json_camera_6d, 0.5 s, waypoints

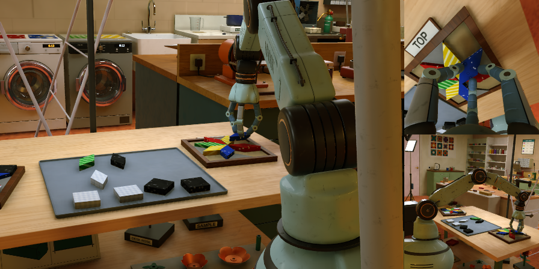R 122 -12 1465, -4 96 27, 69 22 -69, 29, tips 0 -25 146, 17 12 146, -17 13 146. Base. Camera 1314, 4 -96 -29
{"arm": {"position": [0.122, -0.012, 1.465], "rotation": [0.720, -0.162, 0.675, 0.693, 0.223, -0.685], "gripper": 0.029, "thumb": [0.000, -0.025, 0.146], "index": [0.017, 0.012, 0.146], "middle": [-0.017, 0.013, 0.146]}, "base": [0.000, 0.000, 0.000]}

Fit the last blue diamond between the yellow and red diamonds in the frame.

{"arm": {"position": [0.123, -0.008, 1.468], "rotation": [0.719, -0.167, 0.674, 0.694, 0.222, -0.685], "gripper": 0.015, "thumb": [0.000, -0.020, 0.145], "index": [0.014, 0.008, 0.144], "middle": [-0.014, 0.009, 0.144]}, "base": [0.000, 0.000, 0.000]}
